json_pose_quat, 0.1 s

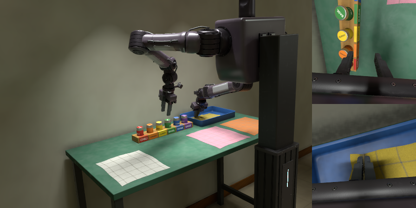R 692 -239 842, 49 -8 -87, -16 -99 0, 3. L 487 165 991, 26 0 -96, -96 1 -26, 45. Base. Camera -811 1069 1412, 82 -53 -23, -55 -83 -6
{"right": {"position": [0.692, -0.239, 0.842], "rotation": [0.021, 0.963, -0.079, 0.257], "gripper": 0.003}, "left": {"position": [0.487, 0.165, 0.991], "rotation": [0.096, -0.698, 0.703, -0.093], "gripper": 0.045}, "base": [0.000, 0.000, 0.000]}

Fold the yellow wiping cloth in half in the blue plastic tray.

{"right": {"position": [0.693, -0.239, 0.842], "rotation": [0.022, 0.963, -0.079, 0.257], "gripper": 0.001}, "left": {"rotation": [0.096, -0.698, 0.704, -0.093]}}
